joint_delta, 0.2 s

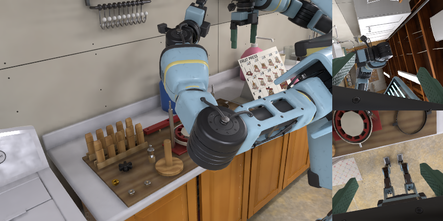R joints 124 6 -73 75 -74 113 -105, 431 5 450, 0 0 -100, 0 -100 0, 110. L joints 59 88 -20 120 10 31 -6, 386 272 599, 38 -87 31, -44 13 89, 110. Torso joints 495. Base. Camera -248 923 679, 73 -54 -42, -62 -78 -8

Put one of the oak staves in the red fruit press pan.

R497501499500500499499500 L619444388474381605451500 T501
